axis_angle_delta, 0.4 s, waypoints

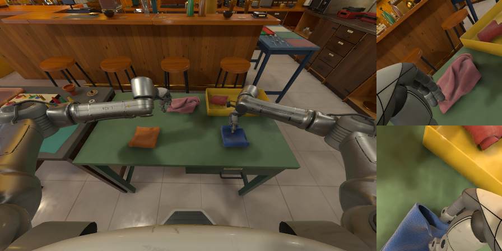R 582 -261 830, -57 2 -82, 82 -4 -57, 3, tips 17 40 135, 25 59 136, 7 59 135, -11 57 132. L 659 119 948, 9 -3 -100, -96 26 -10, 42, tips 14 -22 134, 25 -80 135, 7 -80 135, -11 -80 131. Base. Head 0 50. Camera 133 -1 1414, 64 0 -77, 0 -100 0

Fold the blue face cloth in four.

right position: 0.5 0.1 0.0; rotation: -0.06 -1.00 0.00 12.8; gripper: 1.1; thumb: -0.1 -0.4 -0.1; index: -0.1 0.8 -0.2; middle: 0.0 0.7 -0.1; ring: 0.0 0.9 0.0
left position: 0.0 0.1 0.0; gripper: 4.2; thumb: 0.0 0.0 0.0
base: 0.0 0.0 0.0
